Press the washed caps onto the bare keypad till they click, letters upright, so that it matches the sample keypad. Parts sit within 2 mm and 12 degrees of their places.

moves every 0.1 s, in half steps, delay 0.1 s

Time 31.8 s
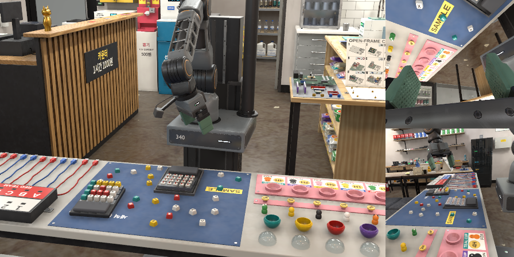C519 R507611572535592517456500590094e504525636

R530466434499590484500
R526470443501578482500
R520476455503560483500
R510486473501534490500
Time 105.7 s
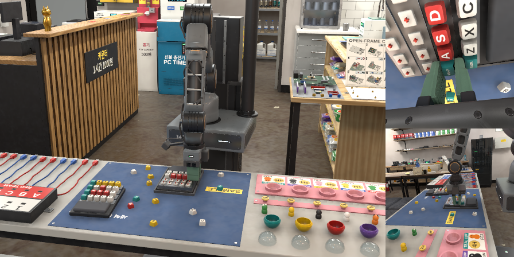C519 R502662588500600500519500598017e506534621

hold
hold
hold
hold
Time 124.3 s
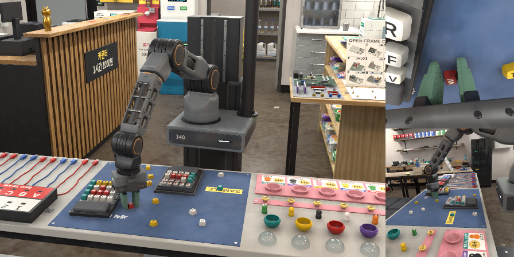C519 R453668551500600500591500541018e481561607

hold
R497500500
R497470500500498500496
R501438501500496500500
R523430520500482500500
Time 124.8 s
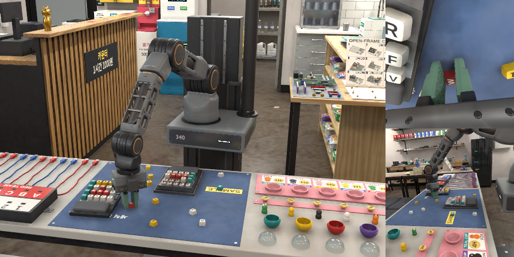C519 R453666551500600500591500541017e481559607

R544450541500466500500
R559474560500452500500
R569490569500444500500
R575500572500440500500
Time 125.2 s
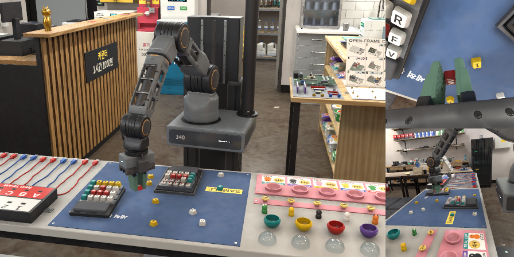C519 R461655558500600500580500560017e486546614

R575500572501438499500
R575500575503438500500
R572500572501440501500
R562498562500450500500
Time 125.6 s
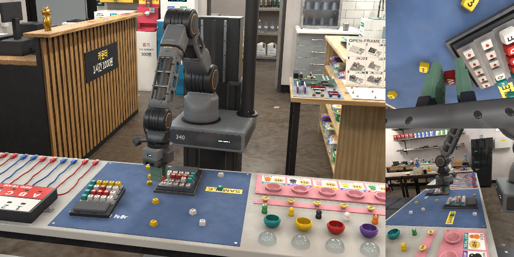C519 R476655574500600500547500588017e493537621

R548498548501460499500
R527500527501478499500
hold
hold
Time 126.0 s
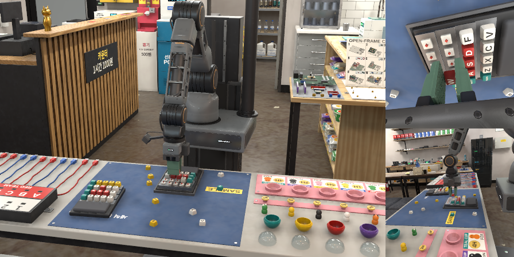C519 R487655584500600500519500598017e498532625

hold
R499516499500500500500
R499532499
R500534500
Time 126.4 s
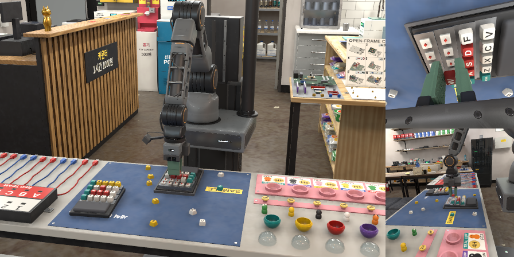C519 R487656584500600500519500598017e498533624

R500520500
R500508500
hold
hold
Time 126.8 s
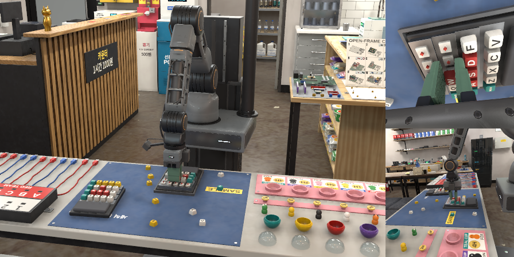C519 R486661584500600500519500598017e497536621

hold
R500500500500500500510
R500500500500500500503
hold
hold
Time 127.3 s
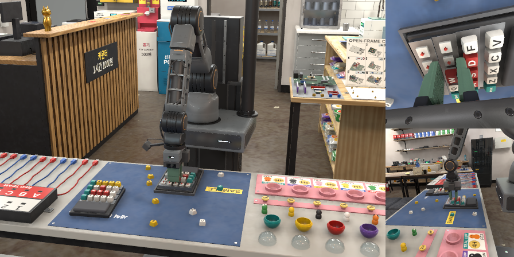C519 R486661583500600500519500598025e497536621

hold
hold
R500500500
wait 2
R500486500
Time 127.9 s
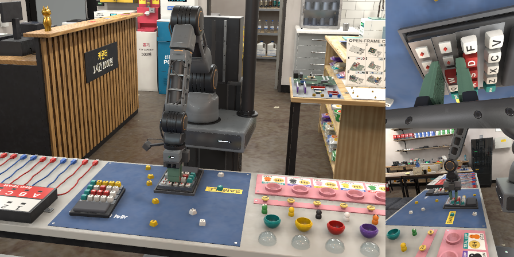C519 R486661584500600500519500598020e497536621

R499474496
R497478486
R497498477
R497522483
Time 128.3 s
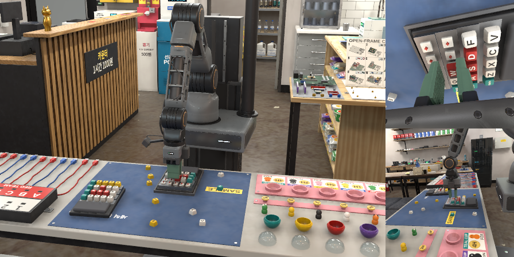C519 R486657582500600500519500598020e498534623

R499536493
R500530500
hold
hold
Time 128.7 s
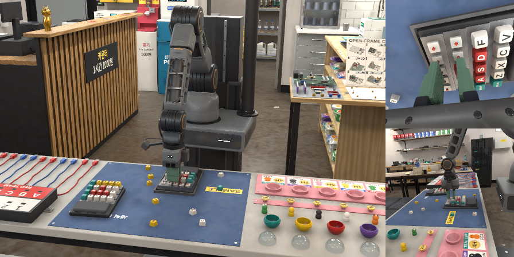C519 R486659580500600500519499598021e497536620

R500496500
R500470497499494501505
R507466482497468503500
R514482466499438501500
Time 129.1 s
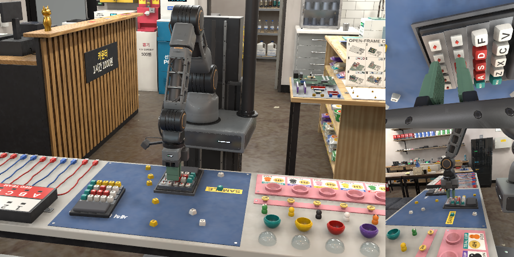C519 R486657580500600501518499598020e498535622

R520502449500414500500
R523504441500398500500
R524502439500390500500
R526500438500388500500
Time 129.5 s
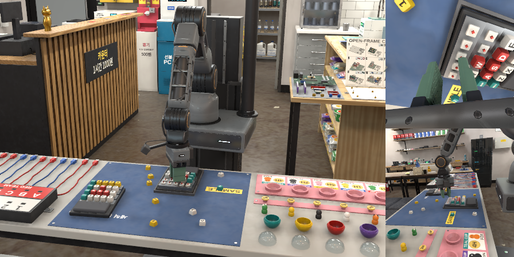C519 R490655571500600501462499593026e500537619

R526500438499390499500
R526500438499390499500
R526500438500388500500
R526500438500388500500
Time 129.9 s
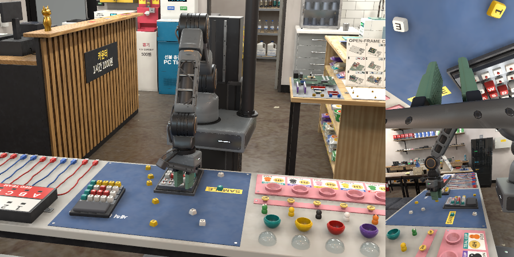C519 R495655558500600500407500538026e503542613

R524500439500390500500
R523504441499392499500
R521516448497406500500
R517526460499428501500
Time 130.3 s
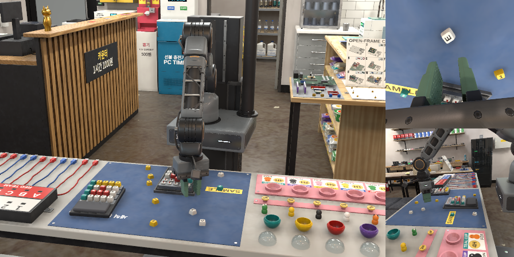C519 R500655545500600501408500460026e506549607

R510520479500458500500
hold
hold
hold
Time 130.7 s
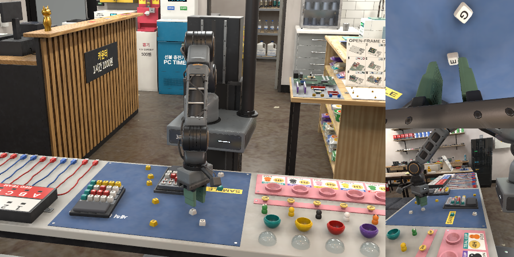C519 R502659540500600501428500431026e507554604

R500526492500504500500
R500548486500506500500
R501548490
R501528496
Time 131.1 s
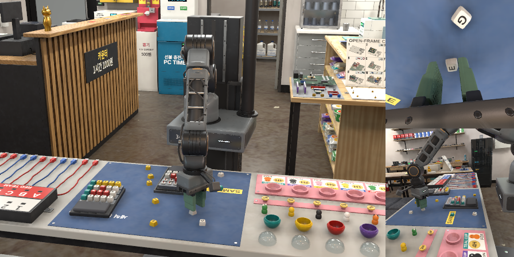C519 R502664538500600501426501433026e507558602

R500516500
R500512500499500501488
hold
hold
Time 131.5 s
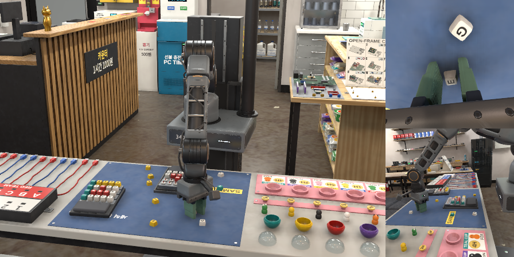C519 R502668538500600500426500433026e507561600

hold
hold
R496506499500500500500
R497500500
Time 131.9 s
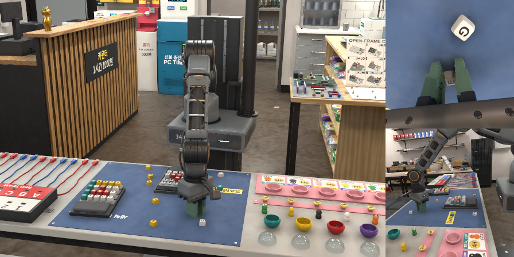C519 R503668538500600500426500433017e507561600

R497470500
R497438503500504500496
R490430518500530500500
R482450541500562500500
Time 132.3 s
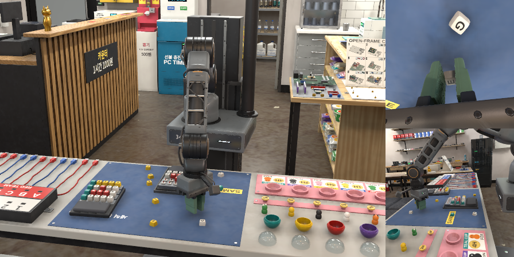C519 R502662538500600500425500434017e507557602

R473474558500588500500
R472490568500602500500
R469500571500608500500
R467500572500610500500
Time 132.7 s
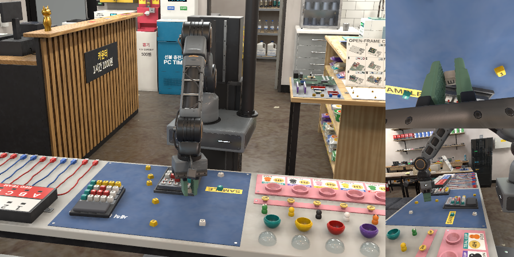C519 R498655549500600500401500485017e505546609

R467500572501610499500
R469500571501610499500
R467500569500610500500
R467500569500610500500
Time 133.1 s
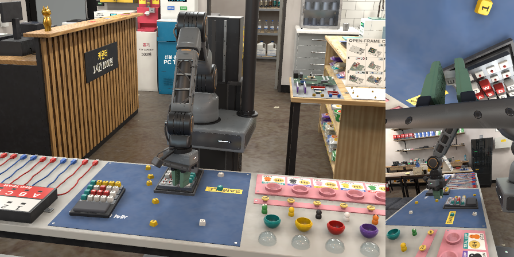C519 R491655564500600500420500560017e501539616

R467500572500610500500
R469500571500606500500
R473498561500592500500
R479498547501572499500
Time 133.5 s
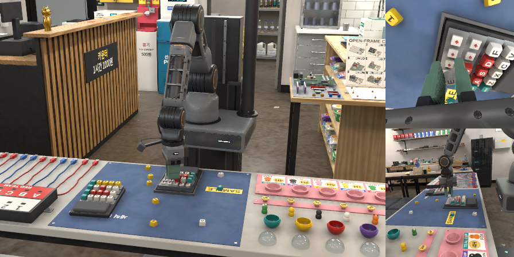C519 R484655578500600500485500599017e497534623

R489498525501542499500
hold
R500500500
hold
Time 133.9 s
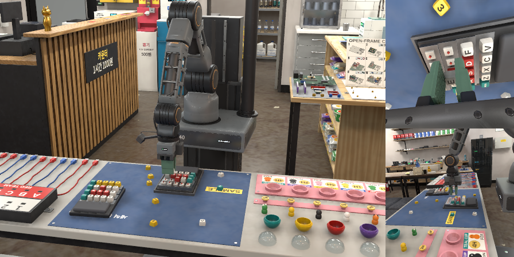C519 R482655585500600500519500598017e496532626

R500504500
R500518500
R499532499
R499532499
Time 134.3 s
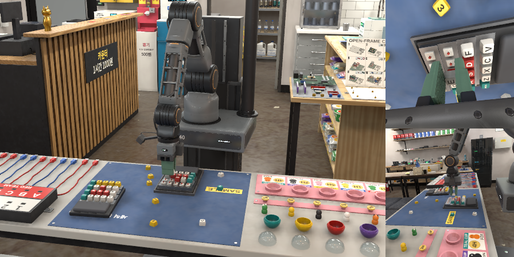C519 R482656585500600500519500598017e495533625

R499520499
R500508500
hold
hold
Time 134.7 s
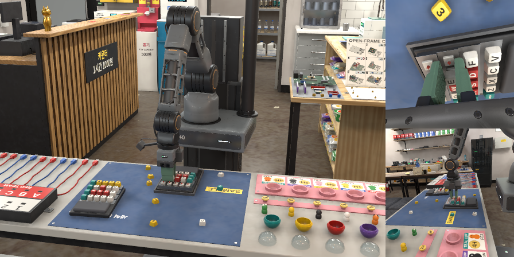C519 R481661585500600500519500598017e494536621

hold
R500500500500500500510
R500500500500500500503
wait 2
R500500503
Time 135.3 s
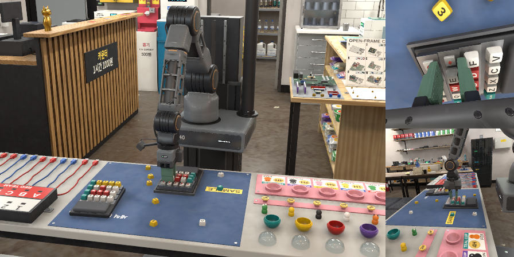C519 R481661584500600500519500598023e494536621

hold
hold
R500484500
R500472497
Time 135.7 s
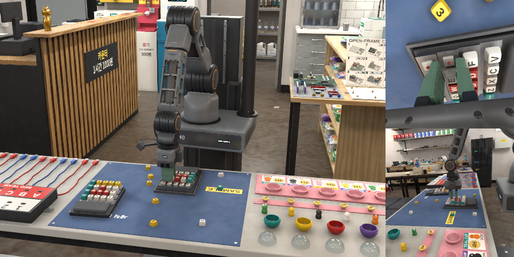C519 R481661585500600500519500598020e494536621

R497480486
R494500477
R497522483
R499534493
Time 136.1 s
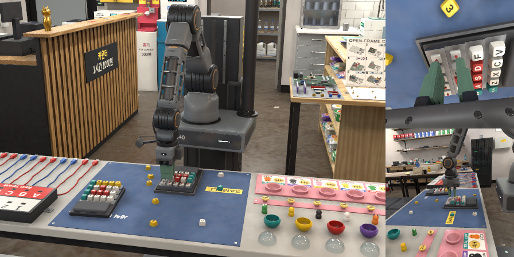C519 R481658582500600500519500598020e495535622

R500530500
hold
hold
R500496500
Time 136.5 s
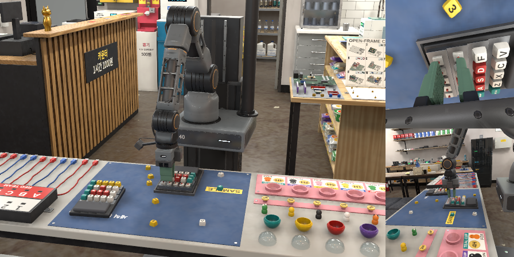C519 R481659581501600501519499598021e494536621

R506470503497496503505
R530466516497482503500
R559484534499464501500
R586502544500448500500
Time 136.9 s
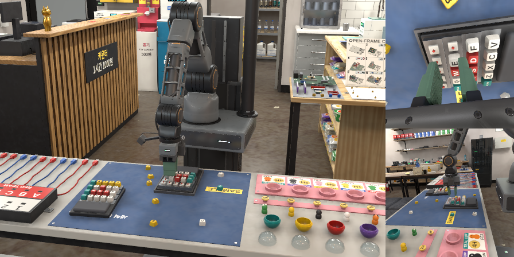C519 R485655584500600500510500599026e497533625

R600502553500440500500
R606500558500436500500
R606500558500434500500
R606500558500434500500
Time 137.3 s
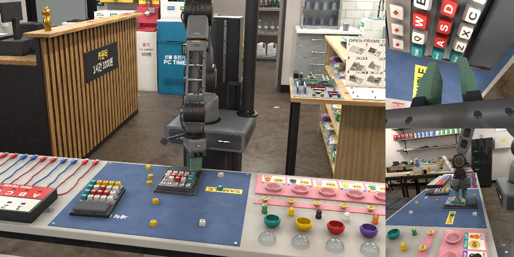C519 R505655594500600500468500595026e507529628

R605502557500436500500
R590514548501446499500
R569526538501458499500
R540520523501476499500
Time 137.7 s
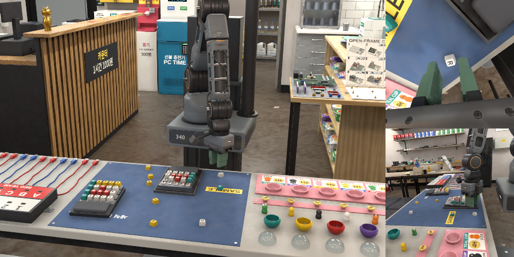C519 R525657605499600500432499573026e519527632

hold
R503500500
hold
R500506500
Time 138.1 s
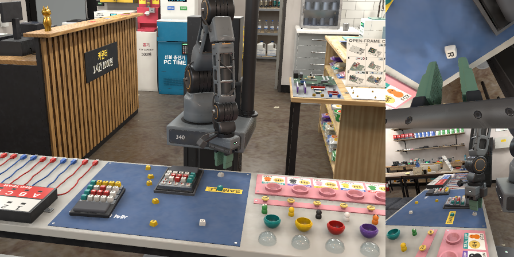C519 R529659607500600500427499568026e522528631

R496526501500496500500
R494546503
R497544503500496500500
R500528503
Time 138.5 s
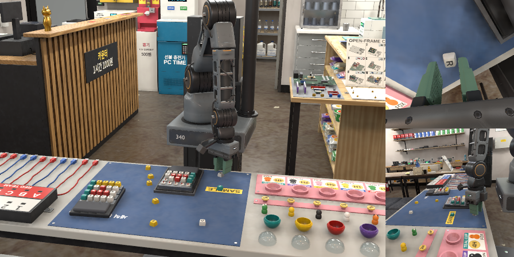C519 R528665607500600500425499567026e523531626

R500516500
R500512500500500500488
hold
hold
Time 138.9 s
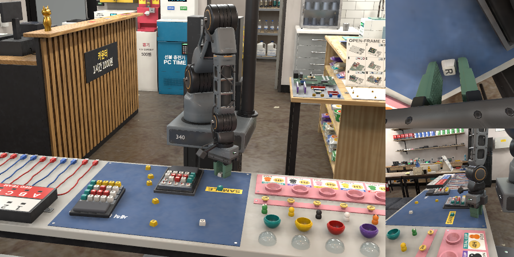C519 R528668607500600500425500566026e525535622

hold
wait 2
R499500501500500500496
R499470501
R494438497500496500500
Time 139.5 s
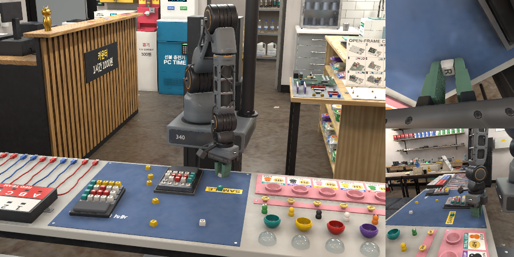C519 R528668608500600500425500566017e525535622

R473432490500470500500
R449450477500440500500
R425474467500412500500
R411492462500398500500
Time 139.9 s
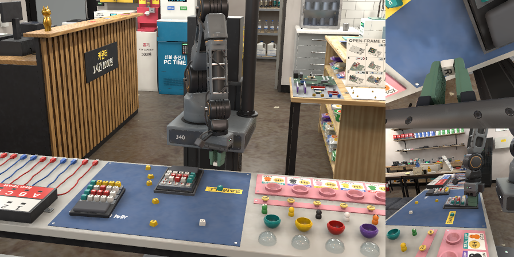C519 R521656604500600500409500542017e518526633

R405500459500390503500
R405502459500390503500
R407502460500390503500
R405502459499390501500
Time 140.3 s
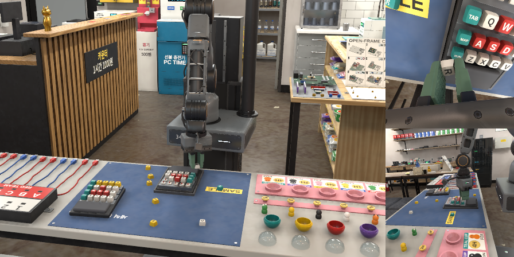C519 R502655596500600500406501466017e507527630

R405500459499388501500
R408500462500392503500
R421500466500406503500
R439500473501426501500
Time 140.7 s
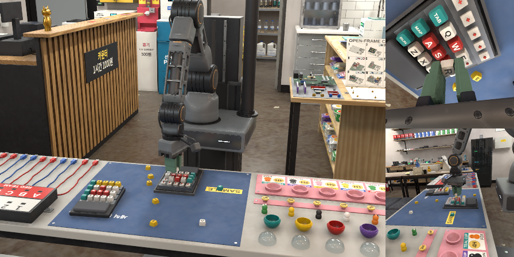C519 R483655588500600500456500410017e497530627

R465500484500458500500
hold
hold
hold
